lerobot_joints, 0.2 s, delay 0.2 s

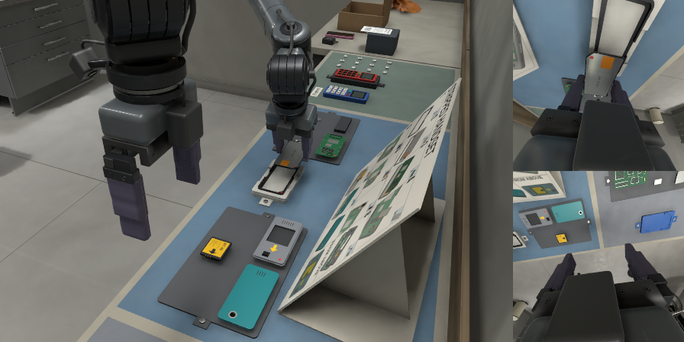R joints -64 124 12 121 -34 -12 138, 307 -385 258, 0 0 -100, 0 -100 0, 94. L joints 10 9 -52 75 -27 -89 -14, 317 87 63, 0 34 -94, -100 0 0, 52. Torso joints 731. Base. Camera 532 -689 540, -30 77 -56, 93 37 2
{"right_j1.pos": -64.3, "right_j2.pos": 123.8, "right_j3.pos": 12.0, "right_j4.pos": 120.9, "right_j5.pos": -33.5, "right_j6.pos": -12.0, "right_j7.pos": 138.1, "right_grip.pos": 100, "left_j1.pos": 9.7, "left_j2.pos": 9.4, "left_j3.pos": -52.3, "left_j4.pos": 74.9, "left_j5.pos": -27.0, "left_j6.pos": -88.9, "left_j7.pos": -13.6, "left_grip.pos": 55, "t1.pos": 731.4, "forward.pos": 0.0, "left.pos": 0.0, "turn_left.pos": 0.0}

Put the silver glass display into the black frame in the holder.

{"right_j1.pos": -64.3, "right_j2.pos": 123.8, "right_j3.pos": 12.0, "right_j4.pos": 120.9, "right_j5.pos": -33.5, "right_j6.pos": -12.0, "right_j7.pos": 138.1, "right_grip.pos": 100, "left_j1.pos": 12.9, "left_j2.pos": 3.3, "left_j3.pos": -58.7, "left_j4.pos": 65.8, "left_j5.pos": -23.5, "left_j6.pos": -86.2, "left_j7.pos": -11.3, "left_grip.pos": 52, "t1.pos": 731.5, "forward.pos": 0.1, "left.pos": 0.0, "turn_left.pos": 0.0}
